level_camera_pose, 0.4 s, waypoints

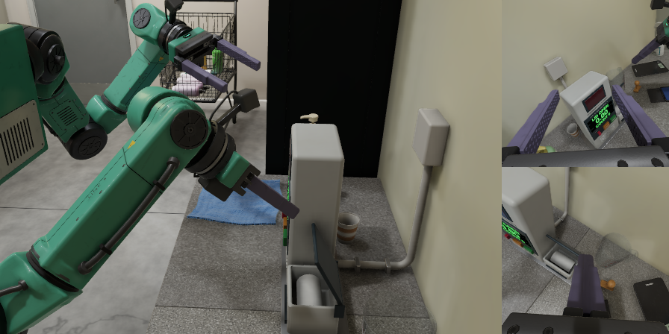R 53 371 577, 69 69 22, 40 -11 -91, 0. L -23 262 853, 76 27 -59, -64 22 -74, 80. Camera 638, 0 47 88, 100 0 0
R513593394569569522540489409000 L494566463576527441436522426080

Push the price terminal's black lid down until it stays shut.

R529612406554583517534497406000 L494566463576527441436522427080
